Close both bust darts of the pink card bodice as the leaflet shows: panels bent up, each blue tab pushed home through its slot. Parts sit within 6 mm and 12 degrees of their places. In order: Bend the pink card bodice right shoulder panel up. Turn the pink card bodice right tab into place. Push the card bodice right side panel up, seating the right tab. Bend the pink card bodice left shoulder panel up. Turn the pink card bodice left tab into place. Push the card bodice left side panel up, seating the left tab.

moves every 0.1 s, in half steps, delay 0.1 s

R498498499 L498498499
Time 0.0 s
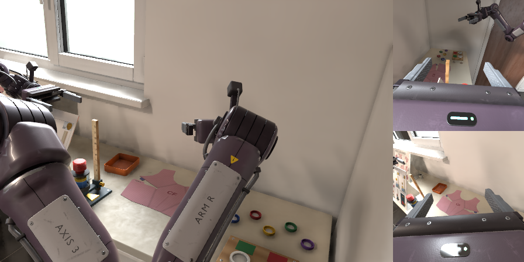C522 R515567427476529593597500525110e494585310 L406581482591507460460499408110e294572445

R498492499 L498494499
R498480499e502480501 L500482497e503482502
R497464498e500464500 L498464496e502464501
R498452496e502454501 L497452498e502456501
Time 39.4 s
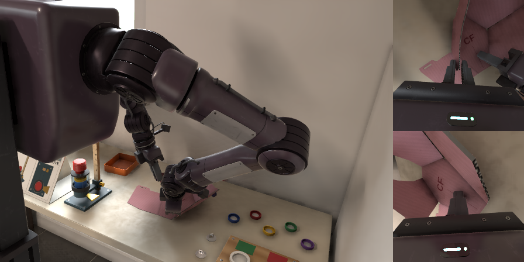C522 R497658467499583555501555417000e550558387 L480640481534594505554485417012e399537506

L483506509509500505500
L492502505
hold
hold
L497500501
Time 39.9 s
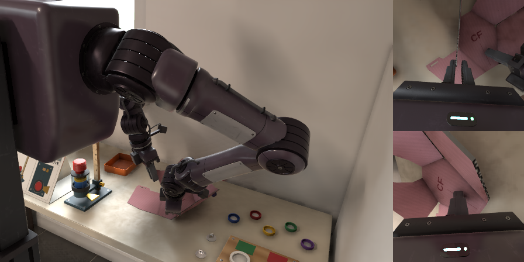C522 R497658467499583555501555417000e550558387 L477641482531594510554491416012e399536506

hold
L497502501
hold
L497500501
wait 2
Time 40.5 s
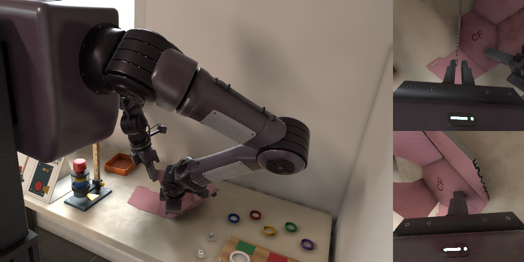C522 R497658467499583555501555417000e550558387 L477642482531595510554491416012e398536506

L497500501500500500488
hold
hold
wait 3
L499500502506518501500
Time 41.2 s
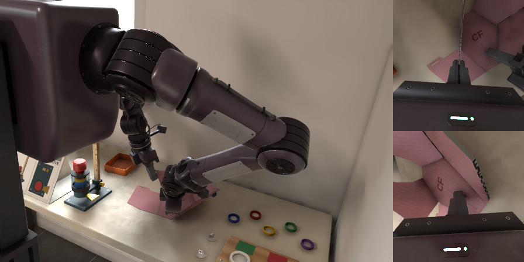C522 R497658467499583555501555417000e550558387 L477642482531595510554491416001e398536506

L497500505518552506500
L495500509527580509500
L496498511531596511500
L497498512532602512500e512474500
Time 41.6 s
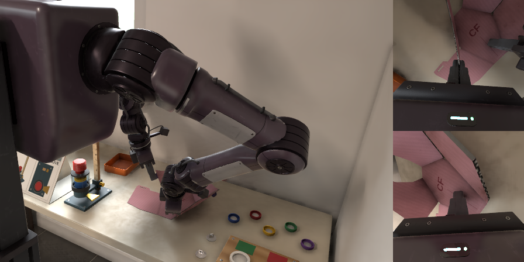C522 R497658467499583555501555417000e550558387 L476642483531595511530501405001e401532506

L500498512532604512500e501490503
L503496511531602511500e498498499
L504496509531596511500e504494500
L504496505525580508500e504494500
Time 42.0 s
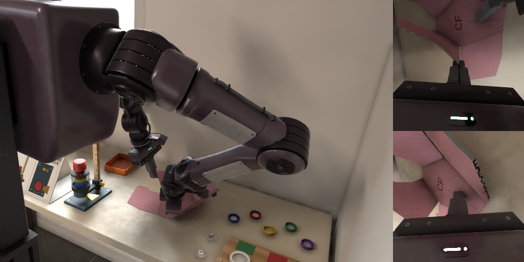C522 R497658467499583555501555417000e550558387 L477641486531595510446526420001e403528506

L503498502518554506500
L500498500510530503500
L498500499503512502500
L495502497492484498500
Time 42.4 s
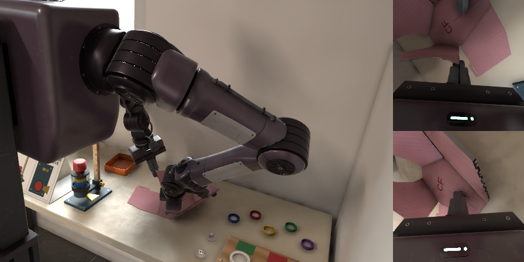C522 R497658467499583555501555417000e550558386 L478641487531595511416532455001e405526505

L491502495481448493500
L491504492473424491500
L490504489471414490500
L493502491476432493500
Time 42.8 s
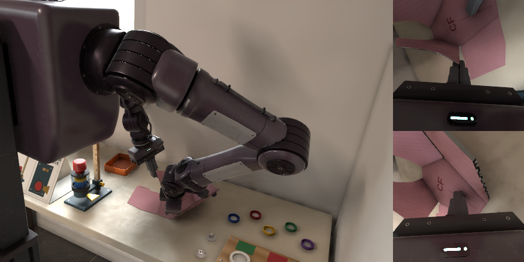C522 R497658467499583555501555417000e550558386 L477641487531595510437528428001e401531506

L496500495489468496500
hold
L498500499498498499500
hold
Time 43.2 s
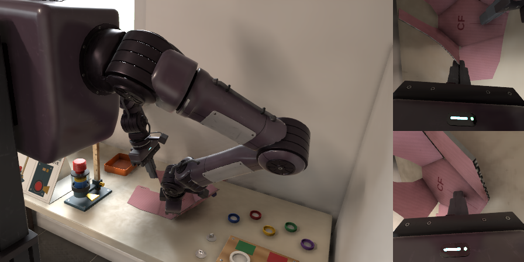C522 R497658467499583555502555417000e550558386 L476641485531595511463522410001e398535506

hold
hold
L498500499498502499521
hold
hold
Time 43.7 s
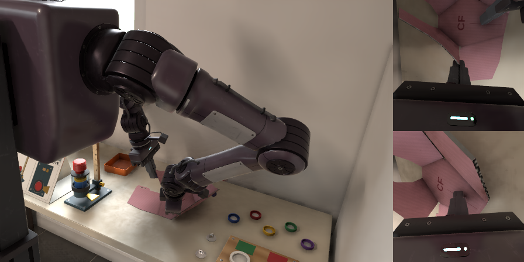C522 R497658467499583555502555417000e550558386 L476641485531595511464522409001e397535506

L498500499500500500500
hold
hold
hold
